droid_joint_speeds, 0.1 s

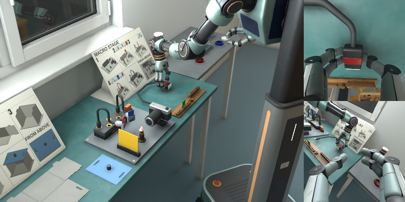R joints -14 5 114 75 -67 -8, 432 -50 994, 40 88 -24, 87 -29 41, 30, tips 0 -24 146, 12 23 146, -12 23 147. L joints 27 9 52 14 -89 119, 504 294 756, -17 -12 -98, 57 -82 0, 34, tips 0 24 144, 12 -29 146, -12 -27 147. Torso joints 798. Base. Camera -1023 1004 1744, 77 -32 -55, -38 -92 0

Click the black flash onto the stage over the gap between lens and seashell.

[0.01, 0.00, -0.01, 0.00, 0.00, 0.00, 0.76, 0.000, 0.000, 0.000, 0.000, 0.000, 0.000, 0.000, 0.000, 0.000, -0.07, 0.04, 0.38, 0.04, -0.32, 0.07, 0.85, 0.000, 0.000, 0.000, 0.000, 0.013, -0.005, 0.000, 0.016, -0.007, 0.000, 0.000, 0.000, 0.00]
